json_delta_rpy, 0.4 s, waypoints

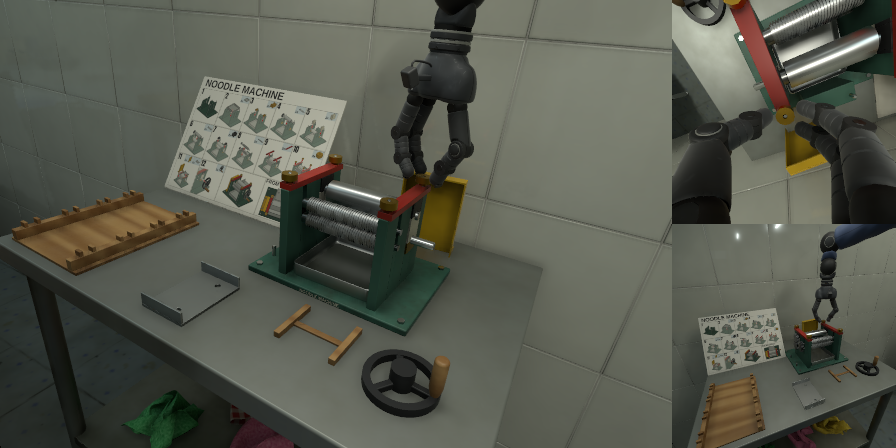R 716 -628 1005, 0 1 -100, 81 58 0, 28, tips 0 -26 177, 15 25 178, -15 26 178. Camera 60 -483 1193, 91 -1 -42, 3 -100 8

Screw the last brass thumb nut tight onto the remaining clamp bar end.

{"arm": {"position": {"x": 1.7, "y": -0.3, "z": -2.0}, "rotation": {"roll": -0.2, "pitch": -0.2, "yaw": 44.6}, "thumb": {"thumb_x": 0.0, "thumb_y": 0.4, "thumb_z": 0.0}, "index": {"index_x": 0.0, "index_y": -0.5, "index_z": 0.0}, "middle": {"middle_x": 0.0, "middle_y": 0.3, "middle_z": 0.0}}}
